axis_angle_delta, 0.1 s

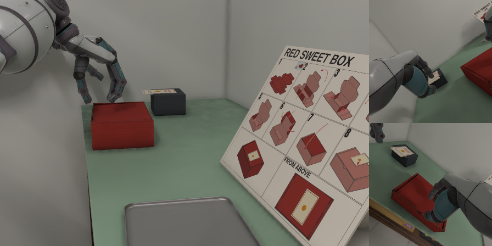R 659 159 121, 1 0 -100, 99 12 1, 41, tips 21 27 153, 30 89 155, 6 89 155. L 693 431 154, 51 -7 -85, -84 13 -52, 24, tips 21 -36 153, 30 -80 154, 5 -80 154. Base. Camera 616 -917 318, 25 94 -25, 97 -25 0

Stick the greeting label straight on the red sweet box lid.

right position: 1.2 -2.3 0.8; rotation: 0.02 0.06 1.00 8.0; gripper: 3.4; thumb: 0.0 0.2 0.0; index: 0.0 -0.2 0.0; middle: 0.0 -0.1 0.0
left position: 1.8 0.9 -1.0; rotation: -0.10 -0.97 0.20 9.8; gripper: 2.4; thumb: 0.0 0.0 0.0; index: 0.0 0.1 0.0
base: 0.0 0.0 0.0
